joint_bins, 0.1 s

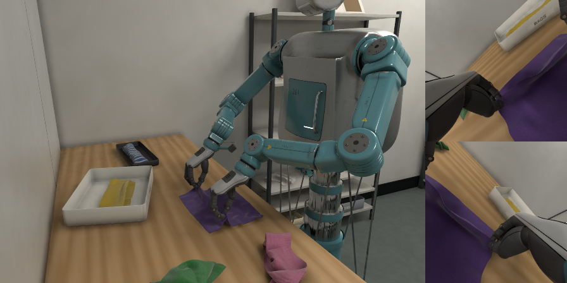R joints 41 32 -69 100 10 -70 68, 478 -129 43, 2 0 -100, 100 0 2, 0, tips 17 44 122, 21 56 125, 4 53 123. L joints 45 28 -73 98 10 -71 71, 480 105 43, 1 0 -100, -100 0 -1, 0, tips 17 -44 122, 21 -57 125, 4 -54 123. Torso joints 366. Base. Camera 839 913 532, -36 -89 -29, -92 38 -2

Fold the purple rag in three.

127 130 128 134 126 124 130 0 128 128 128 128 128 128 128 128 128 127 131 127 135 126 125 131 0 128 128 128 128 128 128 128 128 128 128 128 128 128
